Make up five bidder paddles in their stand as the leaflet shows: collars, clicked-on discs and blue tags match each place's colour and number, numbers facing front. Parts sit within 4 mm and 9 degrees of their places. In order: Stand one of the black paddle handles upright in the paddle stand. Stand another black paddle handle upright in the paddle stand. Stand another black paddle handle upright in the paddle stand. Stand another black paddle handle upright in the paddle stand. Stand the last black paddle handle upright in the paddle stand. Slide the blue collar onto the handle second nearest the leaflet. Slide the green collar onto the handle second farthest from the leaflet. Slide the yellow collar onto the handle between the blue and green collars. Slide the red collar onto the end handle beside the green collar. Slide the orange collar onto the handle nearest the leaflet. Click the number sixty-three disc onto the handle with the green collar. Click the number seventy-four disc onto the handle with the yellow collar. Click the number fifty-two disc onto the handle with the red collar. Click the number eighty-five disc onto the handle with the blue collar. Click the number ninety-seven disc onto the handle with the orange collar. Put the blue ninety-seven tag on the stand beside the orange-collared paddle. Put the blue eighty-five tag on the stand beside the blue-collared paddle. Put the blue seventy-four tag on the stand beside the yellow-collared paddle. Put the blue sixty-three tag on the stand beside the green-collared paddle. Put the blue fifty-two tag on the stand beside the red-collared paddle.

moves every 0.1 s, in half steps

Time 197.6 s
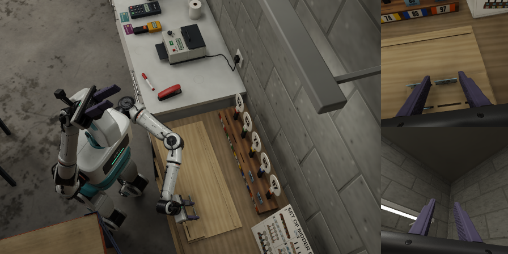C561 R454728395562423482472500404042e396849384 L525990393556581519531500405064e495919453

L522520505
L511522504
L504524501
L502524500
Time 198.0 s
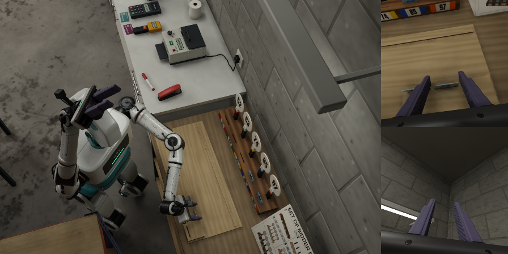C561 R454728395562423482472500404042e396849384 L528994393555581519531500405064e496921453

L500524500
L498526500
L500522498500500498460
L500512498500500498460
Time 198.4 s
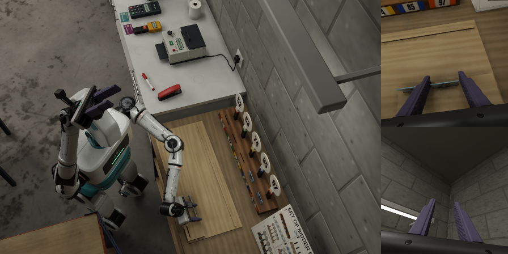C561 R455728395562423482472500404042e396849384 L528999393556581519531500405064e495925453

L500504500500500500460
hold
hold
L500500500500500500490
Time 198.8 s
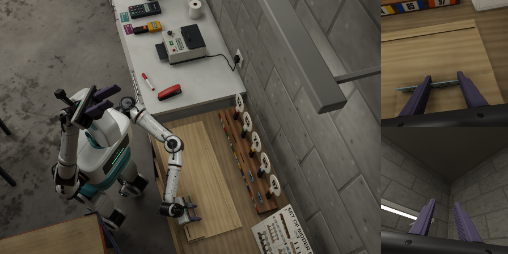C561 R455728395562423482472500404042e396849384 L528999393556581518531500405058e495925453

L500496500500500500490
L500476500500500500490
L500454502
L509434512
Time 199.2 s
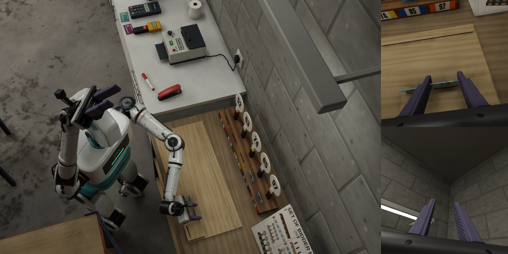C561 R455728394562423482472500404042e396849384 L528996393556581518531500405058e496922454

L520418526e519442533
L534406544
L546402561
L558418579
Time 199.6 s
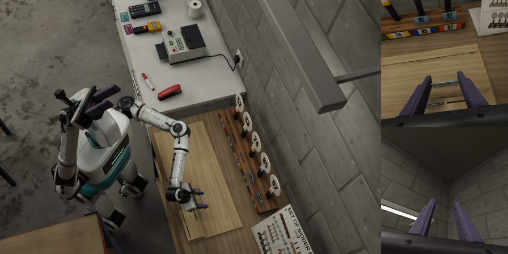C561 R454728394562423482472500404042e396849383 L536973405556581518531499405058e502909464

L570440593
L578470602
L582496605500500500500e529492602
L581518605e522502600
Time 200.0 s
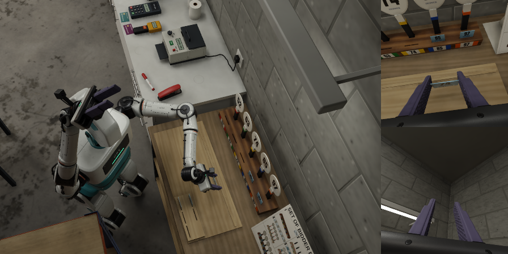C561 R455728394562423482472500404042e396849383 L554969427556581518531499405058e510905486

L580530603e516512593
L578540602
L577546600
L575552600
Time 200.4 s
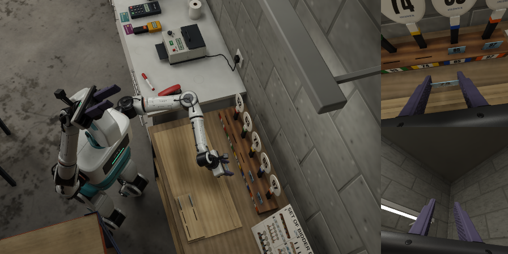C561 R454728395562423482472500404042e396849383 L571978449556581518531500405058e513909506

L575552598
L570548593e494522559
L563540582500502500500e494516546
L549526563
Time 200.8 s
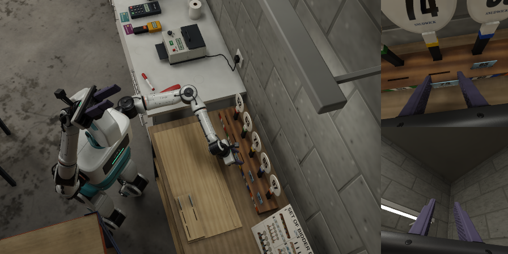C561 R455728395562423482472500404042e396849383 L584987466556581518530500405058e512915519

L532514542
L517504521
hold
L500500500
hold
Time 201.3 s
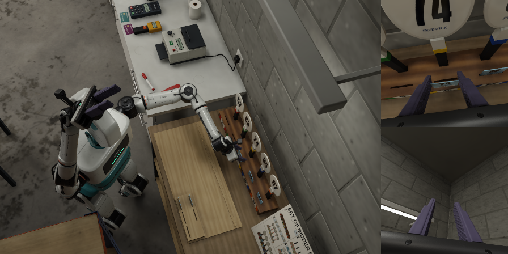C561 R455728394562423482471500404042e396849383 L589989472556581517530500405058e511916522

hold
hold
hold
L500500498
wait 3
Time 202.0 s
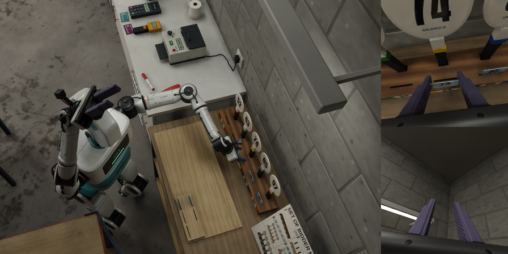C561 R455728394562423482472500404042e396849383 L588989472556581517530500405058e511916522

L513500505
L524502509
L524508507
L515512503
